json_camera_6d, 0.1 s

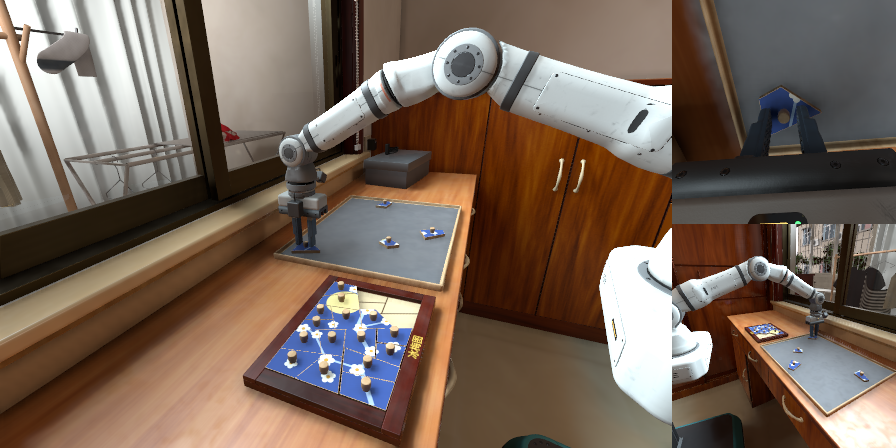R -77 41 805, 3 93 37, 91 12 -39, 26. Camera 369, -3 -93 -37
{"arm": {"position": [-0.077, 0.041, 0.805], "rotation": [0.407, -0.350, 0.844, 0.913, 0.121, -0.390], "gripper": 0.026}}

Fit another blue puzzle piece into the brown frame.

{"arm": {"position": [-0.077, 0.045, 0.807], "rotation": [0.407, -0.350, 0.844, 0.913, 0.122, -0.390], "gripper": 0.026}}
